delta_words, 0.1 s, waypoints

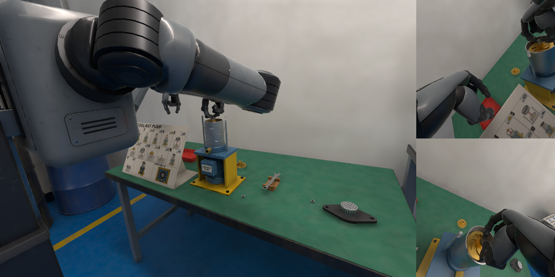R 14 147 839, 1 100 -1, 84 -1 54, 0, tips 17 34 107, 25 58 109, 6 44 69, -13 40 61. L -189 116 975, 0 100 1, -80 0 -59, 12, tips 17 -27 124, 25 -66 125, 6 -44 75, -13 -40 66. Base. Camera 456, -2 27 96, 100 8 0

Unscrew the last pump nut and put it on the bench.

R right 2 down 2 away 1 ccw 16t501506498i500496498m500500498r500500499 L right 0 tipaway 0 close 1t500500499i500500500m500499499r500500499 B500500500
